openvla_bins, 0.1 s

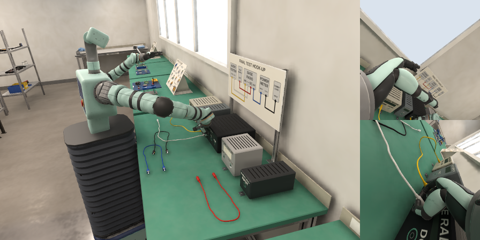R 148 94 1371, 28 85 44, -24 -39 89, 0, tips 15 30 90, 15 48 92, 5 38 53. L -176 -464 1623, 43 18 -88, -89 21 -39, 81, tips 13 10 103, 18 -89 104, 3 -89 105. Base. Camera 1553, -7 -91 -42

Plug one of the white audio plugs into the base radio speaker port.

129 128 128 128 128 128 0 128 128 128 128 128 128 128 128 128 128 128 128 128 128 128 255 128 128 128 128 128 128 128 128 128 128 128 128
